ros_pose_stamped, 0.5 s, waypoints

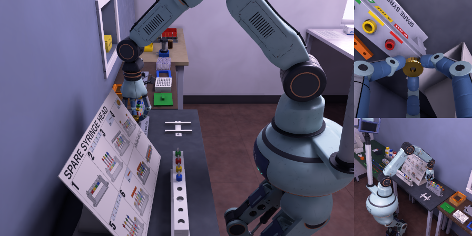R 495 -127 920, 0 1 -100, -25 97 1, 24, tips 0 -20 145, 18 9 146, -17 10 145. Base. Camera 401 822 1452, -5 -87 -49, -100 5 1
pose: {position: {x: 0.4946, y: -0.1267, z: 0.9201}, orientation: {x: 0.128, y: -0.992, z: -0.003, w: 0.000}}
gripper: {position: 0.0243}
thumb: {thumb_x: 0.0000, thumb_y: -0.0202, thumb_z: 0.1454}
index: {index_x: 0.0179, index_y: 0.0093, index_z: 0.1457}
middle: {middle_x: -0.0171, middle_y: 0.0104, middle_z: 0.1454}
base: {forward: 0.0000, left: 0.0000, turn_left: 0.000}

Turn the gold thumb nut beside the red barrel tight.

pose: {position: {x: 0.4946, y: -0.1267, z: 0.9212}, orientation: {x: -0.401, y: -0.916, z: -0.004, w: 0.003}}
gripper: {position: 0.0086}
thumb: {thumb_x: 0.0000, thumb_y: -0.0082, thumb_z: 0.1394}
index: {index_x: -0.0002, index_y: 0.0003, index_z: 0.1367}
middle: {middle_x: -0.0010, middle_y: 0.0003, middle_z: 0.1365}
base: {forward: 0.0001, left: 0.0000, turn_left: 0.000}
